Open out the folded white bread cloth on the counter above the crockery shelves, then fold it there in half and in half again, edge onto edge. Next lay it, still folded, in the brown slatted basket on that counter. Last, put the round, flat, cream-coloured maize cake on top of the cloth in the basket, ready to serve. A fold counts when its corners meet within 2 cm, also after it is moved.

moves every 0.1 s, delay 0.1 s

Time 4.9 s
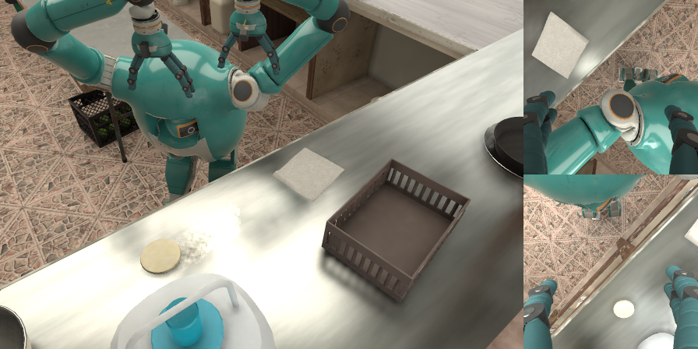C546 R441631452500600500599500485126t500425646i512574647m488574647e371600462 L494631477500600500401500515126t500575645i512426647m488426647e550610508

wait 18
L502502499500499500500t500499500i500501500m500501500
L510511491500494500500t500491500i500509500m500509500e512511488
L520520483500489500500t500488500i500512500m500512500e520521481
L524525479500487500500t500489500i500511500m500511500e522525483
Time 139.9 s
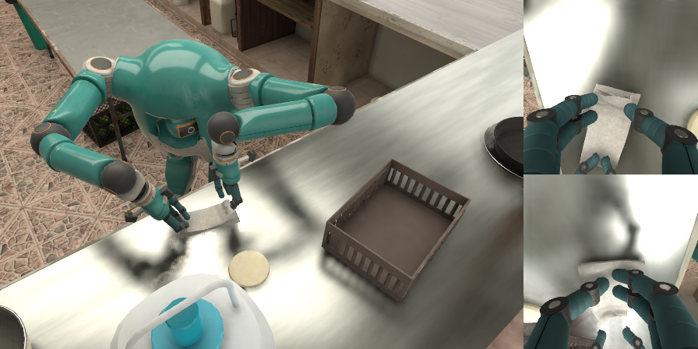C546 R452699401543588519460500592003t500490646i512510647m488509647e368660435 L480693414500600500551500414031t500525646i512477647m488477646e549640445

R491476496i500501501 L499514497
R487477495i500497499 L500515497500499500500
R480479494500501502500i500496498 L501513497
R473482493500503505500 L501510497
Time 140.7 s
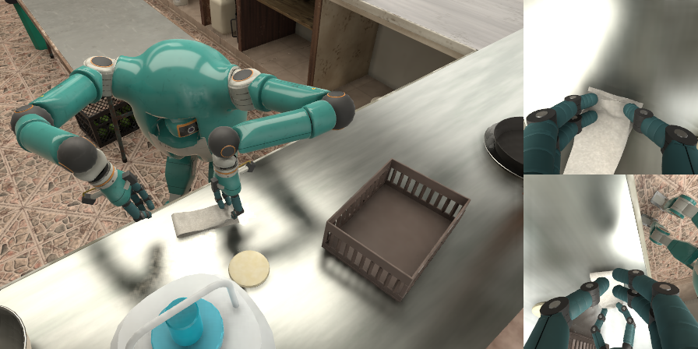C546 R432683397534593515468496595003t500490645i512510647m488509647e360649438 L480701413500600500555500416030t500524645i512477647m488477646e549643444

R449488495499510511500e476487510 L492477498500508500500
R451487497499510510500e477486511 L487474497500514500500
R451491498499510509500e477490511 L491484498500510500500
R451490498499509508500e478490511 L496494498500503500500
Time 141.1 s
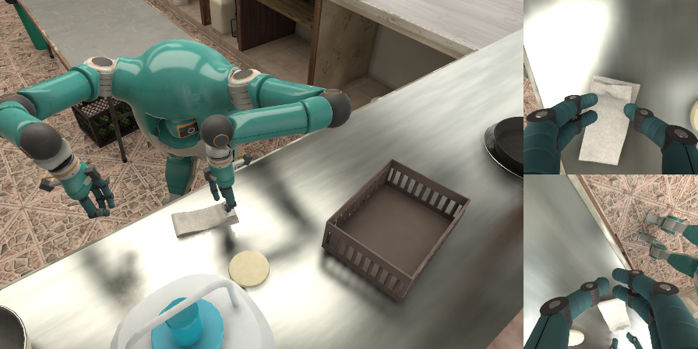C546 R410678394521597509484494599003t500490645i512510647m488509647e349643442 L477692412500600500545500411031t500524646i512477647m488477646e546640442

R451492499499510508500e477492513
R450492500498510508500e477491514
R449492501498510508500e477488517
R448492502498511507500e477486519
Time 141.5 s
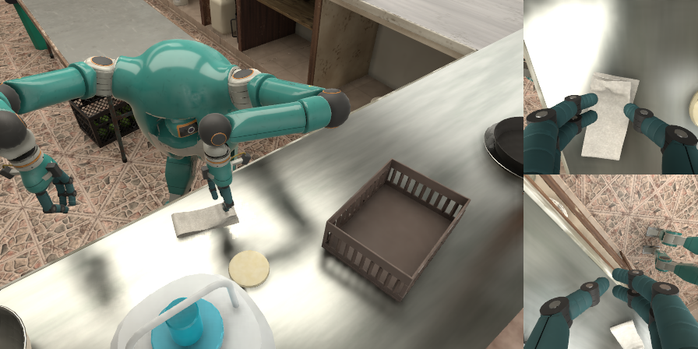C546 R384673394509599504502496600003t500490645i512510647m488509647e338639448 L476691411500600500543500410031t500524646i512477647m488477646e545639442

R447493503498511507500e477489520
R450495504498510506500
R469497502499506504500
R489500500
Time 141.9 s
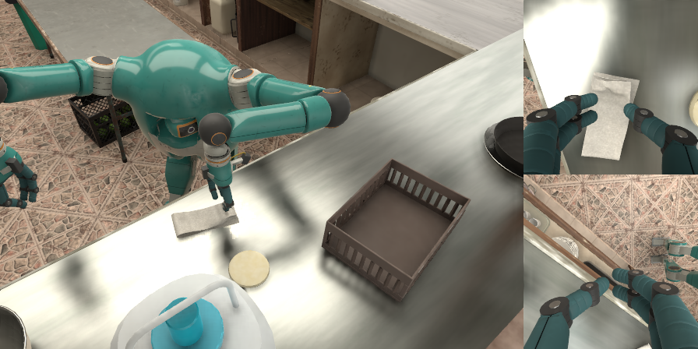C546 R362670395501600500518500598003t500490645i512510647m488509647e328635456 L476691411500600500543500410031t500524646i512477647m488477646e545639442

L501500500
R501500500
L500500500500504500500t500499500
L500500500500523500500t500496499i500503500m500502500
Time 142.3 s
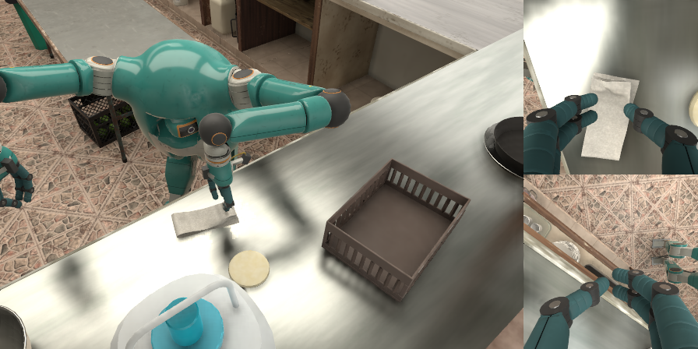C546 R361670395500600500518500598003t500490645i512510647m488509647e327635457 L476691411500600500542500409031t500524646i512477647m488477646e545639442

L500500500500543500500t500499500i500501500
L500500500500551500500t500497499i500502499
L500500500500553500500t500501500i500500501
L500500500500554501500i500499500e499502499
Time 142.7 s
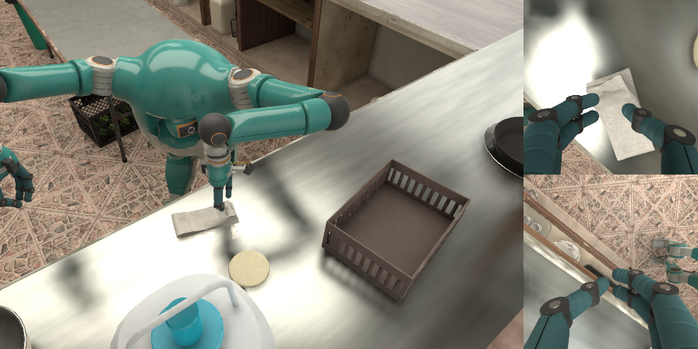C546 R361670395500600500518500598003t500490645i512510647m488509647e327635457 L476691411500600500481500402026t500522645i512479646m488478646e545641441

L500501500500553501500
L500500500499553500500
L497500499499550500500
L484501493500531500500
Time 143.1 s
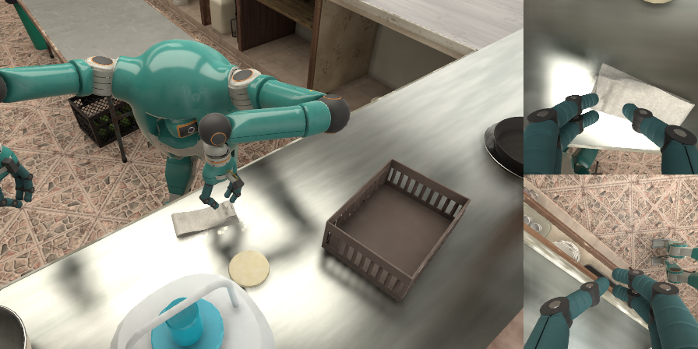C546 R361670395500600500518500598003t500490645i512510647m488509647e327635457 L476691411500600500416500446028t500523645i512477646m488478646e545643441

L469501486500511500500i500501500e473500478
L462501484
L461500484
L461501484
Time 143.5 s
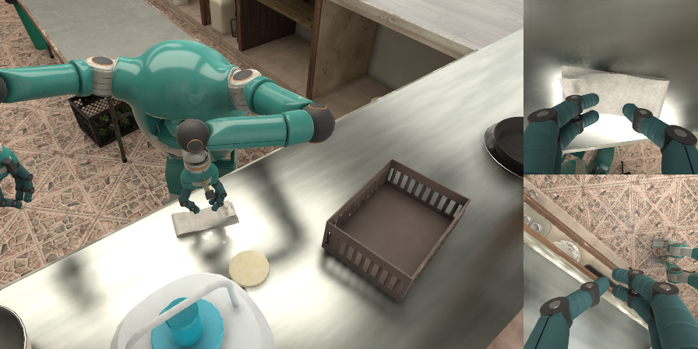C546 R361670395500600500518500598003t500490645i512510647m488509647e327635457 L463691406500600500407500462028t500523645i512478646m488478646e535644432

L465502485
L478501490
hold
hold
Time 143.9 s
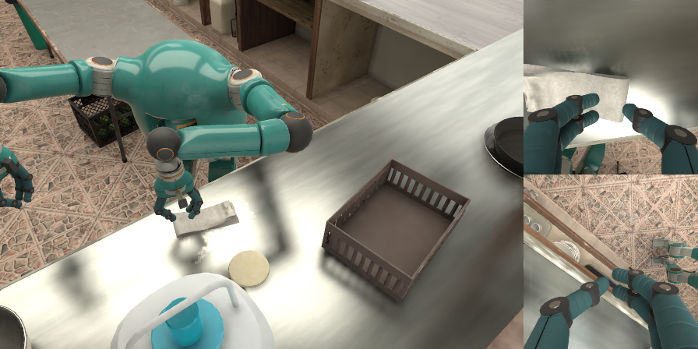C546 R361670395500600500518500598003t500490645i512510647m488509647e327635457 L450692401501600500407500462028t500523645i512478646m488478646e521645425

hold
L497508499501500499500
L494517498502500497500
L496519498
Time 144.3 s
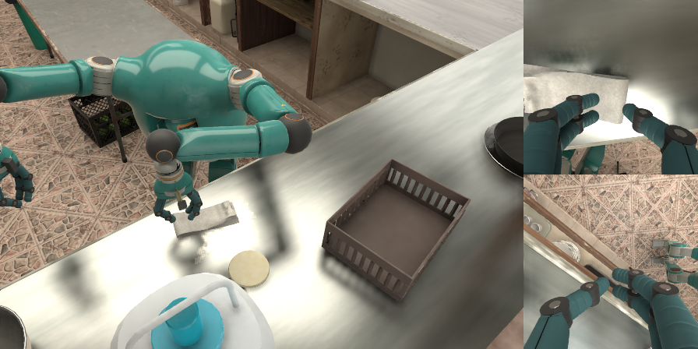C546 R361670395500600500518500598003t500490645i512510647m488509647e327635457 L450694401502600501408502462028t500523645i512478646m488478646e520645424

L499516499
L501514500
L501512500
L500507500
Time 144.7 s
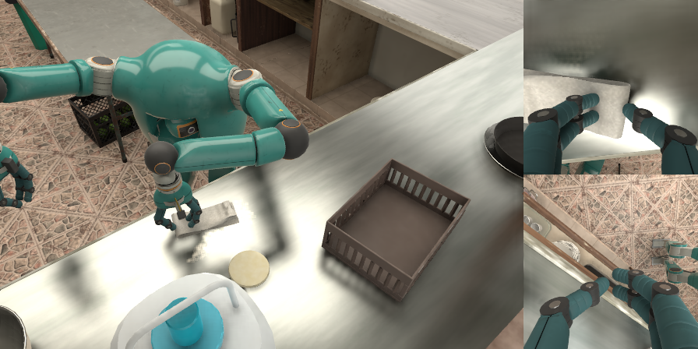C546 R361670395500600500518500598003t500490645i512510647m488509647e327635457 L449701400503600501408503462028t500523645i512478646m488478646e519649423

hold
Li500499501m500499501
hold
Lt500497501i500503501m500503501
Lt500496500i500504500m500504500
Lt500495500i500505500m500505500
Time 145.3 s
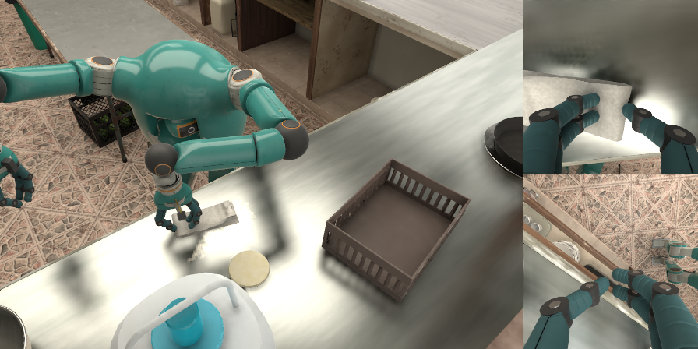C546 R361670395500600500518500598003t500490645i512510647m488509647e327635457 L449701400503600501408503462025t500522646i512480647m488480647e519649423

Lt500495500i500505500m500505500
Lt500495500i500505500m500505500
Lt500495500i500504500m500504500
Lt500495500i500504500m500504500
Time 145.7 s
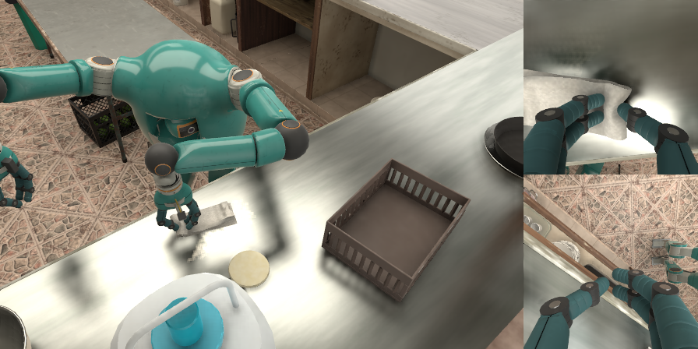C546 R361670395500600500518500598003t500490645i512510647m488509647e327635457 L449701400503600501408503462013t500516646i512485646m488485646e519649423

Lt500495500i500504501m500504501
Lt500495500i500504501m500504501
Lt500494499i500504500m500504500
Lt500494500i500505500m500505500
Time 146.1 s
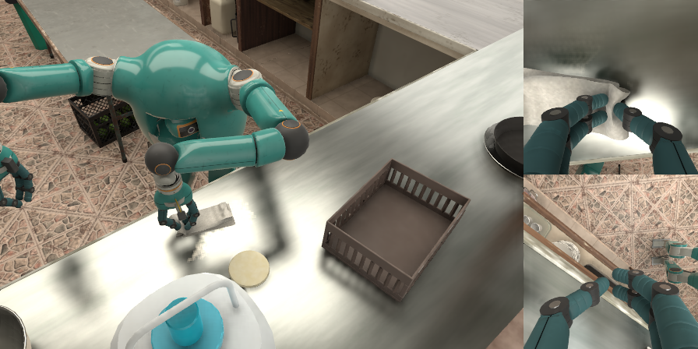C546 R361670395500600500518500598003t500490645i512510647m488509647e327635457 L449701400503600501408503462006t500512646i512489647m488489647e519649423

Lt500494500i500506500m500506500
Lt500499499i500501500
Lt500496498i500502499m500502499
Lt500491497i500506498m500505498
Lt500488495i500508497m500507497
Lt500487495i500509497m500508497
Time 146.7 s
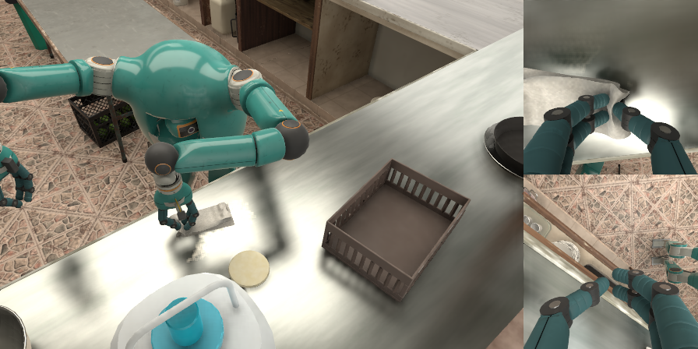C546 R361670395500600500518500598003t500490645i512510647m488509647e327635457 L449701400503600501408503462002t500510647i512490647m488491647e519649423

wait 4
L501493501500500501500
L502483501
L503477501499500502500
L503477501499500502500
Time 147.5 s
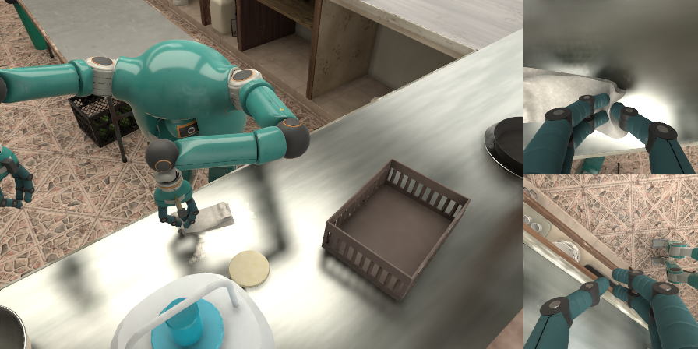C546 R361670395500600500518500598003t500490645i512510647m488509647e327635457 L450699400502600501408502462000t500508646i512491647m488491647e520648424

L501486501
L500496500
hold
hold
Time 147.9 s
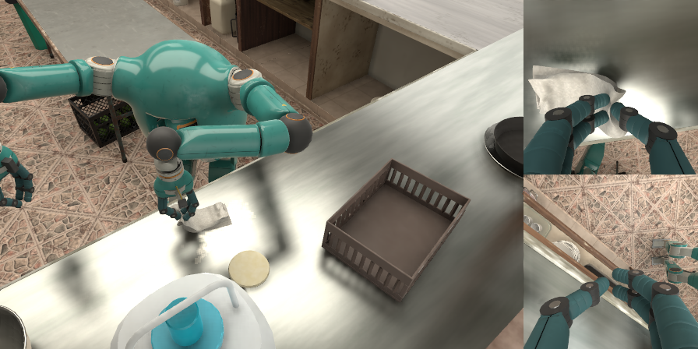C546 R361670395500600500518500598003t500490645i512510647m488509647e327635457 L450691401500600500408500462000t500508646i512491647m488491647e521645425

L503479500e501487504
L506458500
L509452500e502474509
L513458500e503473511
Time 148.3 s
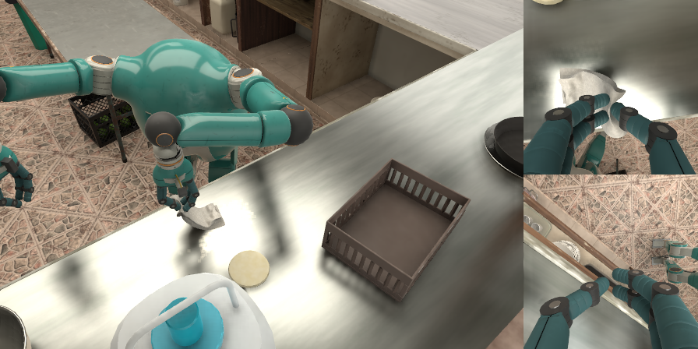C546 R361670395500600500518500598003t500490645i512510647m488509647e327635457 L452680401500600500408500462000t500508646i512491647m488491647e521640426

L516460498e505471514
L518462497e507472516
L519467496e507477515
L522471493499500501500e509481515
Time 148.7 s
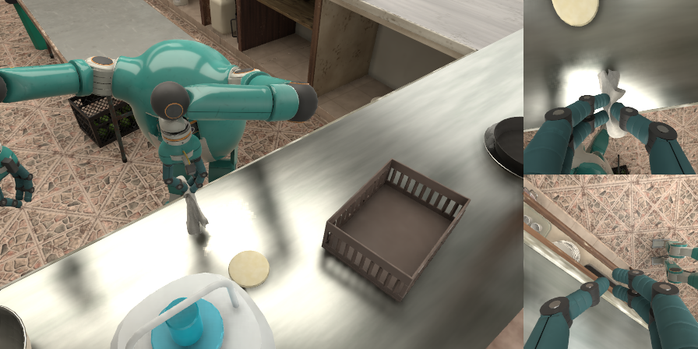C546 R361670395500600500518500598003t500490645i512510647m488509647e327635457 L459662399500600500408500462000t500508646i512491647m488491647e523628432

L527474487498499500500e509485514
L531475482497497500500e508490511
L535476477496496500500
L539478473495495500500e508494509
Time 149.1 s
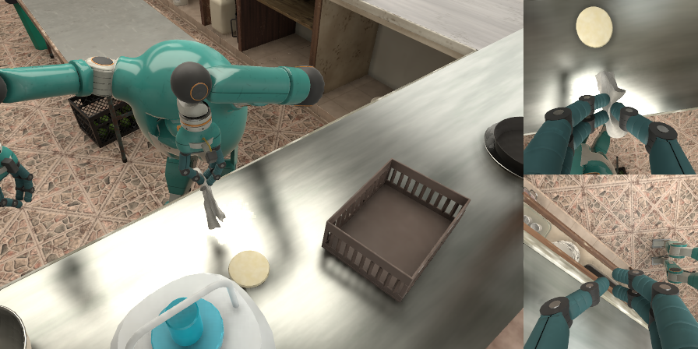C546 R361670395500600500518500598003t500490645i512510647m488509647e327635457 L472651393500600497409498459000t500508646i512491647m488491647e526621437

L542480473494495500500e508492510
L544482474494495500500e508495509
L545486477494495499500e509499507
L546489481495495499500e510501507
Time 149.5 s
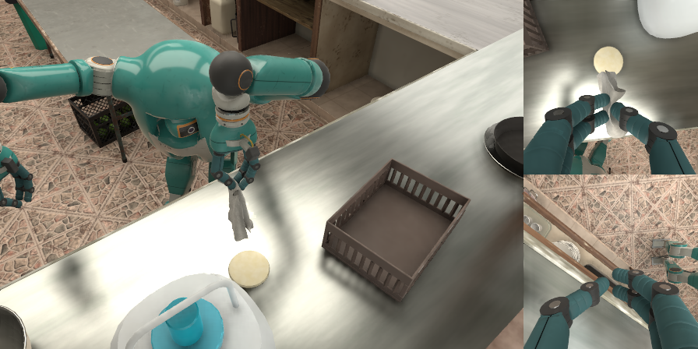C546 R361670395500600500518500598003t500490645i512510647m488509647e327635457 L491642381500599489412495452000t500508646i512491647m488491647e530619441

L545491488496495499500
L547494493496495499500
L549495495496495498500
L551496496496494497500
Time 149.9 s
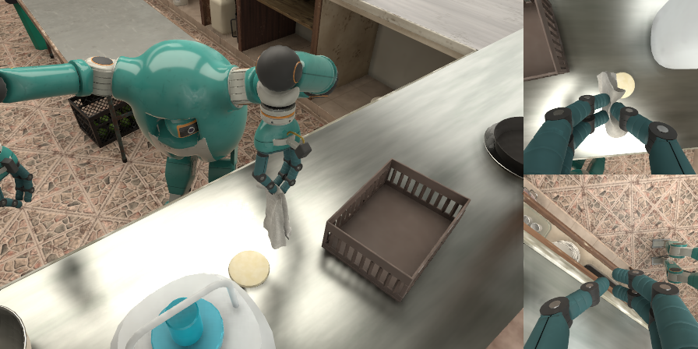C546 R361670395500600500518500598003t500490645i512510647m488509647e327635457 L509638376502599483415493447000t500508646i512491647m488491647e535620444

L552496498496494497500
L552497499497495497500
L552497500497495497500
L551498501497495497500
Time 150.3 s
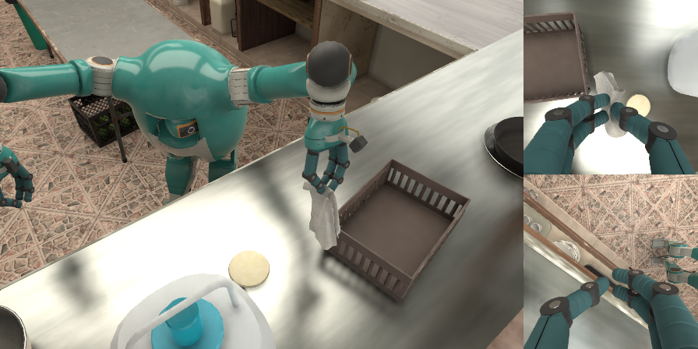C546 R361670395500600500518500598003t500490645i512510647m488509647e327635457 L535636375508597478420493440000t500508646i512491647m488491647e541621449

L548499502497495497500
L544499504498496498500e507499508
L543500509499496499500
L542501515499496499500
